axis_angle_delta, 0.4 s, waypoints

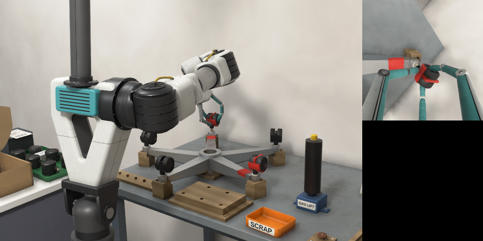R 843 77 123, 54 4 -84, 84 7 54, 33, tips 0 -17 198, 22 13 200, -22 13 199. Base. Camera -969 -926 727, 81 52 -28, 53 -85 -4

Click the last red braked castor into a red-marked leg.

position: 0.1 0.0 -2.0; rotation: -0.68 -0.71 -0.21 0.1; gripper: 1.8; thumb: 0.0 0.7 -0.2; index: -3.6 -0.9 -1.3; middle: 3.5 -0.9 -1.3
base: 0.1 0.0 0.0
